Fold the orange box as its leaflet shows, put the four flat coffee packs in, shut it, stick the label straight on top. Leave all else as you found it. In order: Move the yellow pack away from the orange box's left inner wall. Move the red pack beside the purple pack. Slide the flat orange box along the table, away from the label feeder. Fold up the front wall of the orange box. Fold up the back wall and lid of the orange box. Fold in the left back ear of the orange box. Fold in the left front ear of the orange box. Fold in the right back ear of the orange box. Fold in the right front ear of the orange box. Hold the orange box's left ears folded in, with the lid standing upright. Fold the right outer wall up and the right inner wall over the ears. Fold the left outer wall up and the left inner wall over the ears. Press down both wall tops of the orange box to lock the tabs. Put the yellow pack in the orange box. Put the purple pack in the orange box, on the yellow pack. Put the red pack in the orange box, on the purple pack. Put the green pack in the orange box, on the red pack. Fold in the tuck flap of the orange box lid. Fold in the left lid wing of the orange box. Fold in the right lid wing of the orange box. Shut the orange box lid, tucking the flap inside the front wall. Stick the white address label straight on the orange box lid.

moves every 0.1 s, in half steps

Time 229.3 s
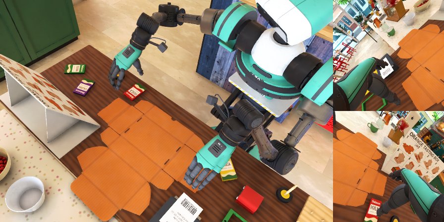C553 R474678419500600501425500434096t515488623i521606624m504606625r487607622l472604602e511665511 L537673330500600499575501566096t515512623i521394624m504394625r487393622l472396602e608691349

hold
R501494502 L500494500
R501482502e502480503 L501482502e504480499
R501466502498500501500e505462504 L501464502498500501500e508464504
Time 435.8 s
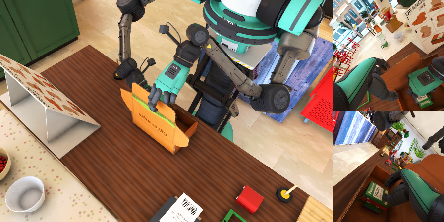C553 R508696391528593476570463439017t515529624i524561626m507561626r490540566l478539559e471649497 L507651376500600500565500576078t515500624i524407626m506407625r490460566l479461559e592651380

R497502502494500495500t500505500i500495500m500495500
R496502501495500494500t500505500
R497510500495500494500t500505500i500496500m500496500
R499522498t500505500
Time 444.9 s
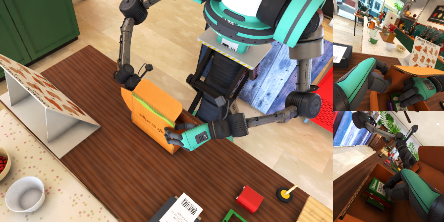C553 R507701390532590471569457441000t516547621i525552626m506551625r490543556l478542551e473653498 L514678366434550556565500576001t514457621i523441624m506441623r490458556l478459551e635674394

R502520503503500500500 Li499507498m500507498
Lt504490496i499506498r500499500
R502520503 L494500505t504492498i499505499m500506498
Lt504494498i499504499m500505498
Lt504496499i500503499m500504499
Lt502498499i500501499m500502499
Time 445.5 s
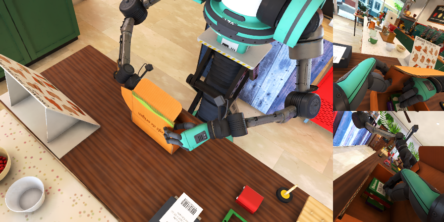C553 R507701390531590471568457441000t516547621i525552626m506550625r490543556l478542551e473653498 L513678366434550556565500576002t514458622i523442624m506441624r490457556l478459551e635674394

L496500505t500499500i500500499m499500500
L499500506t500500499i500499500m500499500
L502500503t500501500i500499500m500499500
L503502500
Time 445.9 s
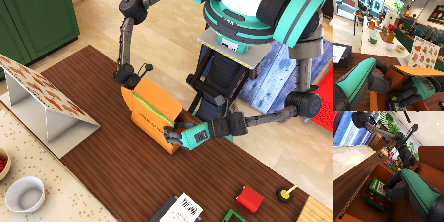C553 R507701390531590471568457441000t516548621i525552626m506550625r490543556l478542551e473653498 L513677367434550556565500576007t513460622i523439625m506438624r490457556l478459551e635674394

L503502500t501501500i500499500m500500499
R500502510504502499500 L503502500t501508500i500495500m500495499r500501501l500501501
R498470524507506500500 L504502499t502518501i500487500m500487500r500500503l501502503
R502444542510512497500t501505498i497493497m499494497r500500501 L519496495t502514502i500493501m500493501r500502506l501502505
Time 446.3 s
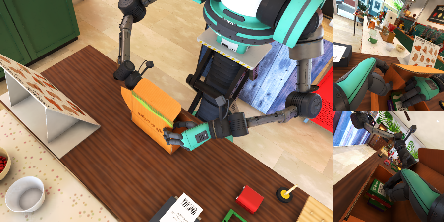C553 R507698393531591472566459438000t516546622i524551626m506550625r490543556l478542551e472652500 L514678366434550556565500576027t514472623i523430625m506429624r490458558l478460553e636674394

R505432559514522495500t500499500i499500499m500500498r500499504l500500502 L543488490t503517501i500492500m500492501r500501503
R504444575518532491500t500493502i500504500m500506500r500498508l501497505e474436585 L562482483t502516501i500491501m500491501r500500502
R495452579521540491500t499487502i501508499m500511500r500499505l501496506 L568476473t500510500i500491500m500491500r500500502l500500502
R477462575524546489500t499490503i500505500m500507501l501498506 L564472469t499504500i500493500m500495500r500500503
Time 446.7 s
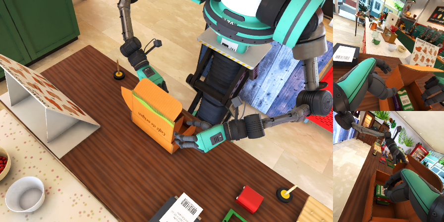C553 R506687407529593476547465419004t515538624i524556625m506558625r490541562l479538556e467640517 L526674363434551556565500576053t516488624i524420626m506419625r490459562l479461557e645671394

R459472572527550487500t500489501i500509500m500509500r500500502 L560470467t499499500i500499500m500499500r500500502l500500502
R445480570529552485500t500496500i499504500m500503500 L554482489488506494500t500494500i500505500m500505500r500501503l500500502
R441482571527554487500t500492500i500508500m500507500r500500502 L543498527465518481500i500505500
R441484571527554487500t500497500i500503500m500502500r500500502 L533512560448526472500t500495500i500505500m500505500
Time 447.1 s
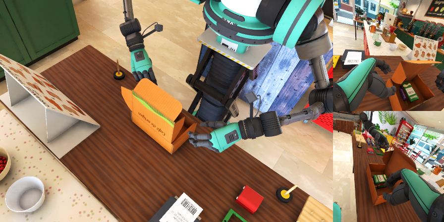C553 R495682422530594482510478403020t515530624i524564625m506565625r490541564l479539559e469628534 L536672363443564552571506571044t515483624i524423626m506423625r490460566l478461559e654666393

R441484571529554485500t500493500i500507500m500507500 L530516573440528468500t500496500i500505500m500505500
R435484553523550477500t500497500i500503500m500503500 L517520575438528469500t500492500i500510500m500509500
R421488522508542464500t500493500i500507500m500507500r500499501 L496524576438524469500t500498500i500502500m500501500
R409494496496538455500t500497500i500503500m500503500 L468526573444518473500t501489498i500506498m500505498r500500499l501500499
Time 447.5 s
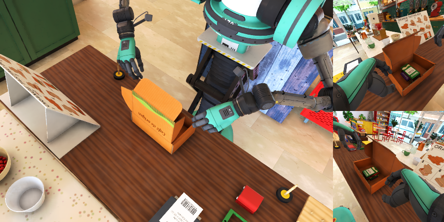C553 R482679430542589481475491404032t515524624i524571625m506570625r490540566l479539559e473620545 L540678378467591526584515553033t515477624i524430626m506429625r490460566l478461559e658660391

R402496487491538452500t500493500i500506500m500506500 L443526567453512478500t500499500i500504500m500504500r500500501l501500501
R403496489490538450500t500496500i500503500m500503500 L429526562457508483500t500494500i500510500m500510500
R407496490488538451500t500494500i500506500m500506500 L425526560458506484500t499493501i500509501m500510501r500500501l500500501
R430496493490530460500m500504500 L425530547460502488500t499498501i500505500m500504500
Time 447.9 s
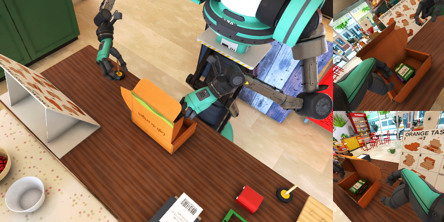C553 R463678427562569461449498414043t515518624i524576625m506576625r490540566l479539559e472622544 L526683388480598499588519543015t515469624i524440626m506440625r490460566l479461560e640669390

R465496497494518479500 L424538526466500491500t500497500i500505500m500505500
R492498499 L425548504471498495500t500496500i500506500m500505500
L429552489476496495500
L443550485483496498500t500496500i500506500m500505500
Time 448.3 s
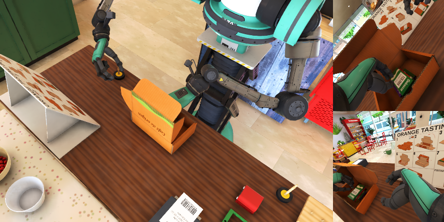C553 R461678427563565457445499417046t515516624i524578625m506578625r490540566l479539559e472622543 L511693388484597480588523541005t515466624i524446626m506445625r490460566l479461560e623674393

R500500500 L467544487t500495500i500505500m500505500
L487540490
L497538492498500501500t500495500m500503500
L500532493t500496500
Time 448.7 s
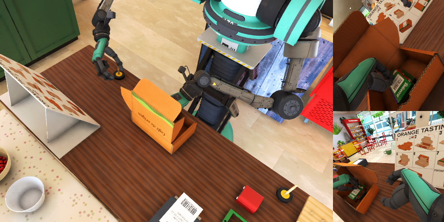C553 R461677427563565457445499417046t515516624i524578625m506578625r490540566l479539559e472622543 L508698387483596477588525540000t514458623i524449626m507448626r490460566l479461560e620676395

Lt501498501
L498530491t502497499i499504498m499505497r500500499l500500499
Lt503489495i498508496m499509495r500500497l500500498
Lt504480490i496512494m499513492l501500497
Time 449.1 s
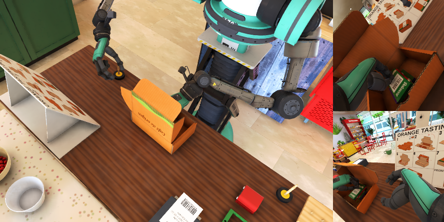C553 R461677427563565457445499417046t515516624i524578625m506578625r490540566l479539559e472622543 L508698387483596476588526540000t513455622i524452625m506448626r490460565l478461558e620676395

Lt506471484i495515492m498518489r500500497
Lr500500497l501499497
R496500495 Lm495518490r500500497
Li496512494r500500497l501499498
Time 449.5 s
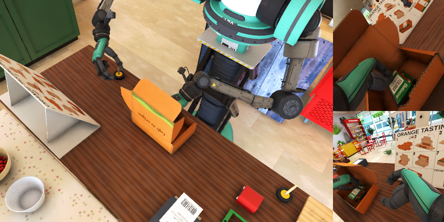C553 R461677427563565457445499417046t515516624i524578625m506578625r490540566l479539559e472622543 L507698387482596477588526540000t514454622i523454623m507448626r490460561l479460555e620676395

Lr500500497l500500498
Ll500500498
Lr500499497l500500498
Ll500499498
R496502491500500497500
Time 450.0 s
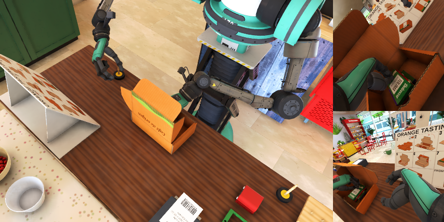C553 R461677427563565457445499417046t515516624i524578625m506578625r490540566l479539559e472622543 L507698387482596477588526540000t514454622i523454624m507448626r490459558l479460552e620676395

R482508463497506492500 Lt505476487i496510495m497515491r500499498l500499498
R468512432491512489500 Lt504484492i498506497m497511493r500499497l500499498
R459516413489516486500 L505526496t503493496i499502499m497507496
R460516412489518486500e481540432 Lt502502500i499497502m499502499r499499498l500499498
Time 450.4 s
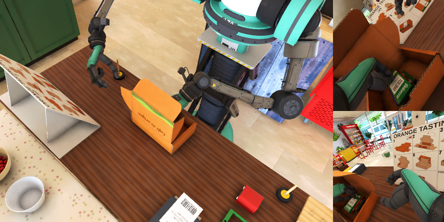C553 R457679418564560452441499420047t515516624i524578625m506578625r490540566l479539559e469629534 L507698386482596477588526540000t514452621i524455623m503450625r490458555l478459550e620676395

R474518414490518487500e486538435 Lt502506501i501496502m503499501r499498500l500499500
R493520415491514489500e493542438 Lt502505501r499500503l501500502
R526528422495510494500 Lr500501504l501501504
R550526437 Lt502497499i500498500m500503498r500501504l501502504
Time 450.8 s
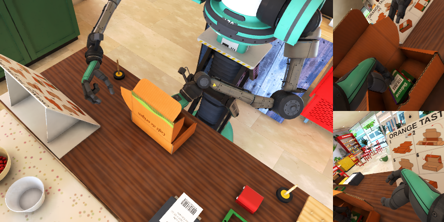C553 R454682401564550442433500426047t515516624i524578625m506578625r490540566l479539559e467637522 L508699387482596477588526540000t514455621i524455624m505450625r490457556l478458551e620676395

R557518476 Lt504485494i498504498m499509495
R548510514 Lt505474486i497510494m499514491
R543508533 Lt506474486i497510494m500514491r500499498l500499499
R546506530 Li498510494l500499498
